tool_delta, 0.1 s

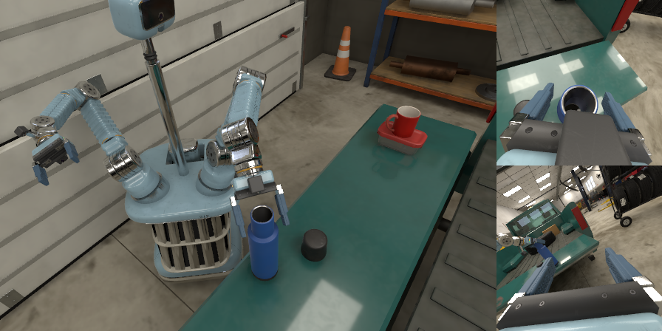R -587 579 639, 57 7 -82, -79 32 -53, 94. L 1 588 421, 21 64 -74, -96 0 -27, 94. Camera 815, -4 68 73, 100 6 0

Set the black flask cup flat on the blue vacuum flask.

R509495520503497497500 L505500477
